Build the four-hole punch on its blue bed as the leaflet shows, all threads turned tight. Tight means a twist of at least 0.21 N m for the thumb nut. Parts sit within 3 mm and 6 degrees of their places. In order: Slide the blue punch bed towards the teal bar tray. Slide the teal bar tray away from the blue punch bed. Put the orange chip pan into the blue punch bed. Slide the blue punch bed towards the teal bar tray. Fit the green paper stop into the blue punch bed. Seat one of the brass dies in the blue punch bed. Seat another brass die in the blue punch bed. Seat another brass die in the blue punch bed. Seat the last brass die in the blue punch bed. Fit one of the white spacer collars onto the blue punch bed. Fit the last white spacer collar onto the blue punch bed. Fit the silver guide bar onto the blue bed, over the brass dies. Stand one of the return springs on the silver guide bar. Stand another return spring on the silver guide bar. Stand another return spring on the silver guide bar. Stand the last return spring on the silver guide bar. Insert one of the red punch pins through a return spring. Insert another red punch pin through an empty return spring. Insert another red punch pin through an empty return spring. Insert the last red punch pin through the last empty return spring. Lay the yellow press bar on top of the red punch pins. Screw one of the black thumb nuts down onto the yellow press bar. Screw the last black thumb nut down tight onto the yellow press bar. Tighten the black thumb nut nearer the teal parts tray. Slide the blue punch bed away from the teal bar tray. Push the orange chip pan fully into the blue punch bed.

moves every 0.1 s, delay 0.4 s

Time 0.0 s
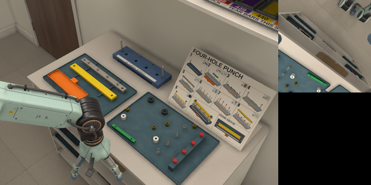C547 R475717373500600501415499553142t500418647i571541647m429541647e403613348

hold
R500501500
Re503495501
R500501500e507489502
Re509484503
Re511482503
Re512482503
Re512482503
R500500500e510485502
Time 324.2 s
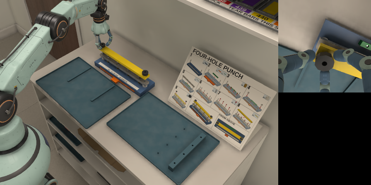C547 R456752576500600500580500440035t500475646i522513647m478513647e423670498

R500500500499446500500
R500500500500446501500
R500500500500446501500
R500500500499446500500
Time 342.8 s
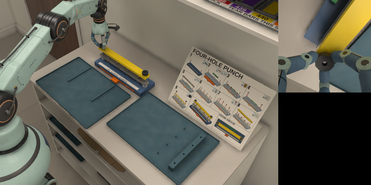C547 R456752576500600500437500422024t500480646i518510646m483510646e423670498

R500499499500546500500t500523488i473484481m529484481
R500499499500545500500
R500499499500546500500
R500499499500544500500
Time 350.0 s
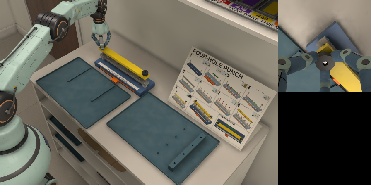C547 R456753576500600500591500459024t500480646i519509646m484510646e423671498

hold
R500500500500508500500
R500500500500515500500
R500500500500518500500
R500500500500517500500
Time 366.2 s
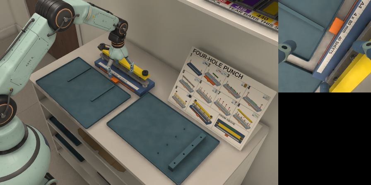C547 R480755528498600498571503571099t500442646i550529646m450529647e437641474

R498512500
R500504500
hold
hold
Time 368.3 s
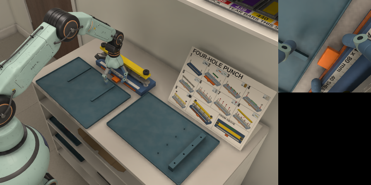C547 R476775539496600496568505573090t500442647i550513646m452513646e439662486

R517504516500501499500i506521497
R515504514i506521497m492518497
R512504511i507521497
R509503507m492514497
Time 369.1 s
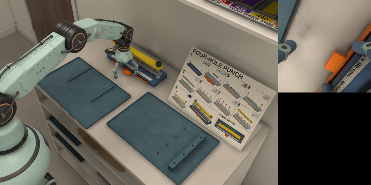C547 R486776549497600497569504573101t500442647i549530646m450533646e442676488

R503500503
R502497500t500505500i499504500m501500500
R500496493t500511500i492494500m508492500
R500498486500500500500i492493500m509490501
R504503482500499500500t500506500i492491500m509491500
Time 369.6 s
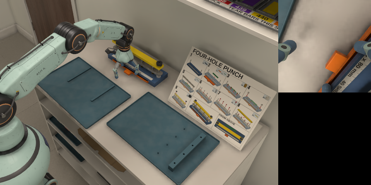C547 R487776549497600497568504573103t500442647i550532647m449534646e442676488

R509505484t500503500i491492500m510493500
R508503491t500504500i490493500m510494500
Rt500511500i490494500m510494500
Rt500512500i491495500m509495500
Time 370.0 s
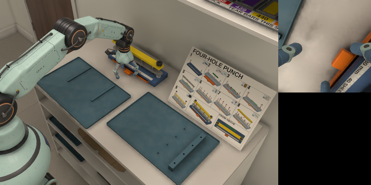C547 R487775545497600497568504573085t500452647i544527647m455527647e442671487

Rt500505500i495497500m504497500
Rt500502500i499500500m500499500
Rt500505499i493496498m506496498
R500500500t500501500i499499500m501500500
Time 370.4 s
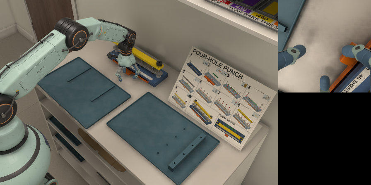C547 R489776541497600497568504573062t500460647i533519647m467519647e444670485

R499502499500499500500t500505499i493496498m507496499
R498504499t500500501i502501501m499501501
R498505498
R498505499i503502501
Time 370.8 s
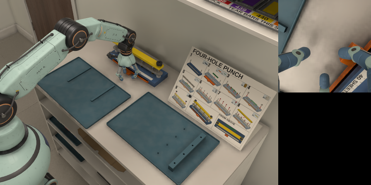C547 R489776541497600497568504573049t500467646i527516646m472516646e444670485

R499505500
R501504501
R503502503t500500499
R503501503
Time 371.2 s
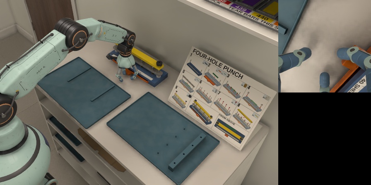C547 R489778541497600497567504574049t500467647i528516647m472516646e444670485

R503500504
R504500504
R504500504
R504500504
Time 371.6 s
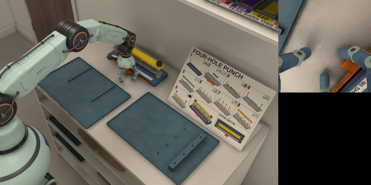C547 R489780541497600497567504574050t500467647i528516647m472516647e444672485

Ri500503500
R499500499
Ri501506501
Ri501506501
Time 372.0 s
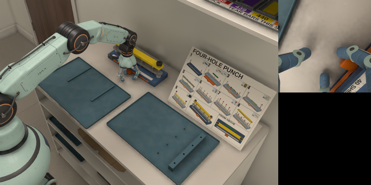C547 R491779543497600497567504574049t500467646i528512646m472516647e444676486

Ri501506501
Ri501506501
Ri501506501
R499499498t500490500i511512500m491505500
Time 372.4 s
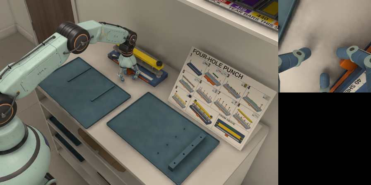C547 R490779543497600497567504574049t500467646i528515646m472516647e444675486

R493495492i513513500
R485488485i513512499
R478479477i505503500
R475472474i499496500
R475468474
R476466474i497496500
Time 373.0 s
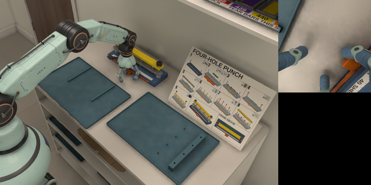C547 R489778541497600497567504574066t500459646i535523647m466520647e444671485

R477466475
R478468477
R483476482
R488484488
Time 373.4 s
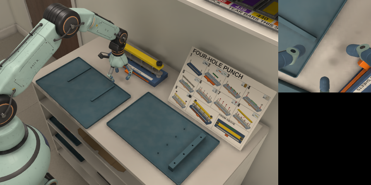C547 R479767530498600498568503574072t500457646i539524646m463521647e438649479

R494492495
hold
hold
hold
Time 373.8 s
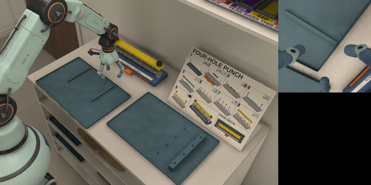C547 R470754520498600498568503574070t500457646i538522646m463521647e431633471

hold
hold
hold
hold
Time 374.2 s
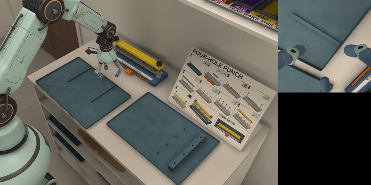C547 R469752519497600497567504574070t500457646i537522646m463521647e430631470

hold
hold
hold
hold
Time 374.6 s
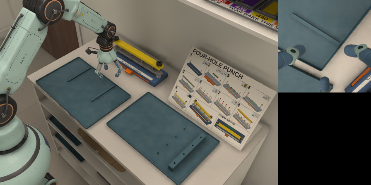C547 R469752519497600497567504574070t500457646i537522646m463521647e430631470

hold
hold
hold
hold
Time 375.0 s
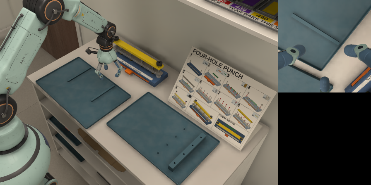C547 R469752519497600497567504574070t500457646i537522646m463521647e430631470

done
